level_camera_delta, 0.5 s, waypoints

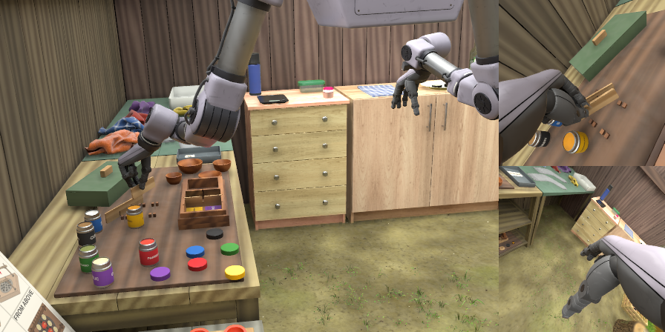R 475 356 1592, 0 100 0, -26 0 97, 96, tips 15 -12 123, 26 105 124, 5 106 125, -16 106 122, -40 102 103. L -339 496 1384, 1 100 -1, 93 -1 -38, 0, tips 14 -42 124, 21 -54 125, 5 -54 125, -11 -40 59, -27 -37 54. Base. Camera 600, -2 31 95, 100 5 0

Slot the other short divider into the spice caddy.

R500500500500500500500t500500500 L552490488498542494500t507461476i498524488m500519489r500498497l500499498
